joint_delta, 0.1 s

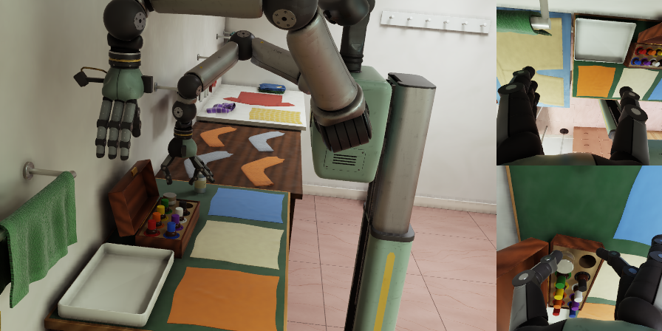R joints 109 30 -123 103 -63 11 -36, 527 -168 116, 1 1 -100, -96 -29 -1, 53, tips 0 -36 145, 23 102 129, 0 34 147, -23 101 131. L joints -24 146 22 84 -80 51 -158, 521 424 424, 0 0 -100, 0 -100 0, 126, tips 0 76 145, 23 -74 147, 0 -74 147, -23 -74 147. Torso joints 739. Base. Camera 208 1389 733, 6 -94 -33, -99 -9 8

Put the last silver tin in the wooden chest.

R501547499519488487560501t500500500i500500501m500500500r500502499 B500500500
